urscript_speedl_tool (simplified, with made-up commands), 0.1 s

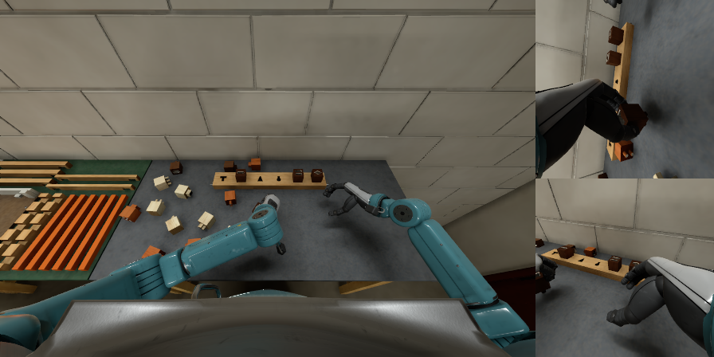R 214 538 307, -62 78 1, 0 -1 100, 59, tips 15 10 125, 21 83 125, 4 84 125. L -24 574 296, -43 87 25, -51 0 -86, 34, tips 15 -22 124, 21 -71 125, 4 -71 125. Base. Camera 641, 0 79 61, 100 0 0

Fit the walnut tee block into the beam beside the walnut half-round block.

right: speedl(in_tool([0.000, 0.000, 0.000, 0.00, 0.00, 0.00]), a=5)
right: rq_move(97)
right: set_thumb([0.000, 0.000, 0.000])
right: set_index([0.000, 0.000, 0.000])
right: set_middle([0.000, 0.000, 0.000])
left: speedl(in_tool([-0.014, 0.002, -0.025, 0.00, 0.00, 0.00]), a=5)
left: rq_move(204)
left: set_thumb([0.000, 0.000, 0.000])
left: set_index([0.000, 0.000, 0.000])
left: set_middle([0.000, 0.000, 0.000])
set_base([0.000, 0.000, 0.00])
